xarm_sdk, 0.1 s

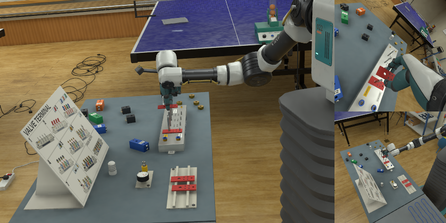R 371 -636 141, 1 1 -100, -24 -97 -1, 27, tips 15 26 124, 24 67 126, 6 68 125, -10 43 56, -22 42 51. Base. Camera 660 1091 795, -15 -92 -36, -98 19 -9
arm.set_servo_cartesian([371.5, -636.2, 141.2, -179.5, -0.5, -14.2])
arm.set_gripper_position(238)
arm.move_thumb(15.0, 25.5, 124.4)
arm.move_index(24.3, 67.0, 125.6)
arm.move_middle(5.9, 67.9, 125.0)
arm.move_ring(-10.1, 43.2, 55.8)
arm.move_little(-21.9, 41.5, 51.4)
base.move(0.0, 0.0, 0.0)

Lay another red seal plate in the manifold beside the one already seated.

arm.set_servo_cartesian([352.5, -672.7, 133.5, -179.8, -0.7, -14.6])
arm.set_gripper_position(107)
arm.move_thumb(17.0, 43.0, 119.7)
arm.move_index(23.0, 57.2, 123.2)
arm.move_middle(5.7, 61.1, 122.5)
arm.move_ring(-10.2, 43.5, 55.6)
arm.move_little(-21.4, 41.1, 51.9)
base.move(0.0, -0.1, 0.0)
